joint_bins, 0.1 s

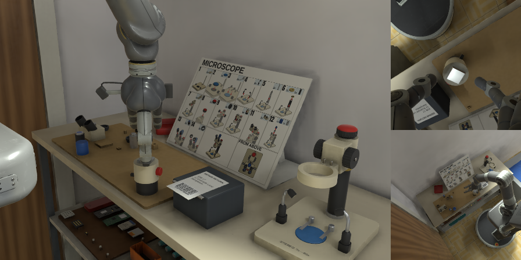R joints -12 18 -7 130 -3 36 -61, 462 42 124, 2 2 -100, 62 79 3, 73, tips 0 -49 176, 30 125 157, 0 47 178, -30 123 159. Torso joints 733. Base. Camera -58 -649 473, 66 67 -34, 71 -70 1

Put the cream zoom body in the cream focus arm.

128 134 128 129 135 118 136 123 128 128 128 128 128 128 128 128 128 128 128 128 128 128 128 128
